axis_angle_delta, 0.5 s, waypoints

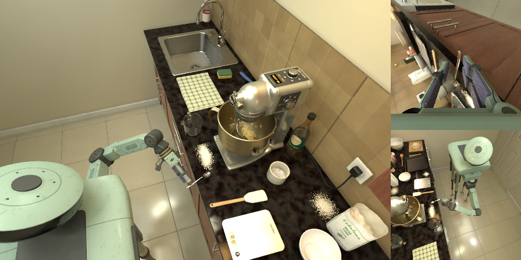R 304 -420 26, -68 -42 -61, 63 9 -77, 30. Camera -204 -303 1037, 60 -19 -78, -30 -95 0

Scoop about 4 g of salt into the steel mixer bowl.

position: 0.9 1.8 -2.9; rotation: -0.49 0.80 0.34 32.5
